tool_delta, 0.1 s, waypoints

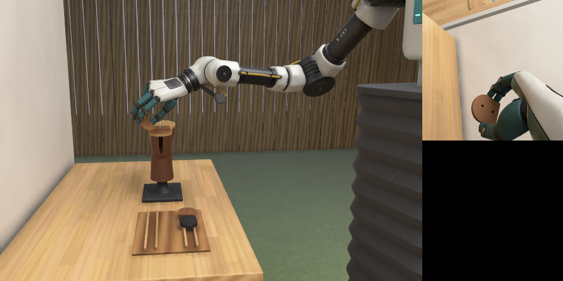R -177 167 1133, -63 76 16, -53 -27 -80, 45, tips 15 16 124, 24 76 125, 6 76 125, -10 42 56, -22 42 51. Base. Camera 420, 0 20 98, 100 0 0

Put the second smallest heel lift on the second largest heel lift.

R477480497510509514486t501515498i499493499m500493498r500500500l500500500 B500500500
